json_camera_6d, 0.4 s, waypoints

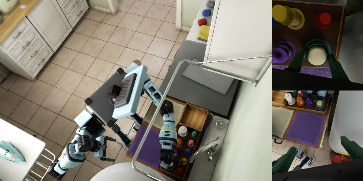R -139 364 1302, 70 35 63, 0 88 -48, 110. L 225 493 1438, 22 51 83, -58 75 -31, 55. Base. Camera 1596, -16 -47 -87
{"right": {"position": [-0.139, 0.364, 1.302], "rotation": [0.716, -0.334, -0.613, -0.003, 0.877, -0.481], "gripper": 0.110}, "left": {"position": [0.225, 0.493, 1.438], "rotation": [0.784, 0.410, -0.465, -0.579, 0.753, -0.312], "gripper": 0.055}, "base": [0.000, 0.000, 0.000]}

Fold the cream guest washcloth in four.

{"right": {"position": [-0.138, 0.363, 1.302], "rotation": [0.716, -0.334, -0.613, -0.003, 0.877, -0.481], "gripper": 0.110}, "left": {"position": [0.224, 0.489, 1.432], "rotation": [0.783, 0.407, -0.471, -0.578, 0.756, -0.308], "gripper": 0.054}, "base": [0.000, 0.000, 0.000]}
